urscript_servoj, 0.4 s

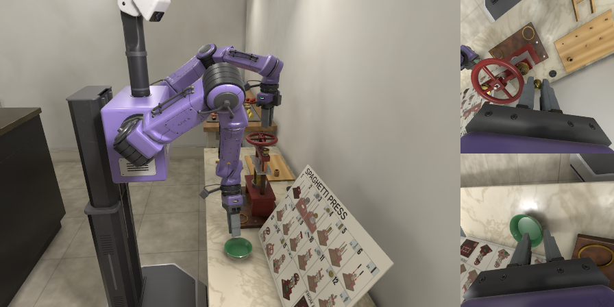R joints 132 18 23 134 -75 -60 100, 342 -244 52, 5 -38 -92, -14 91 -39, 28. L joints 128 18 67 84 -20 -104 49, 499 38 323, 0 0 -100, 66 75 0, 17. Torso joints 715. Base. Camera 229 -991 673, 12 90 -41, 99 -12 1
servoj([2.3009, 0.3221, 0.3991, 2.3402, -1.3031, -1.0539, 1.7366]) # right
rq_move(180) # right
servoj([2.2405, 0.3071, 1.1704, 1.4694, -0.3550, -1.8125, 0.8536]) # left
rq_move(210) # left
set_torso([0.715])
set_base([0.000, 0.000, 0.0000])

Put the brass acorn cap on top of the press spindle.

servoj([2.3031, 0.3226, 0.4004, 2.3406, -1.2997, -1.0551, 1.7345]) # right
servoj([2.2710, 0.1171, 1.2195, 1.3818, -0.2718, -1.8119, 0.9570]) # left
rq_move(254) # left
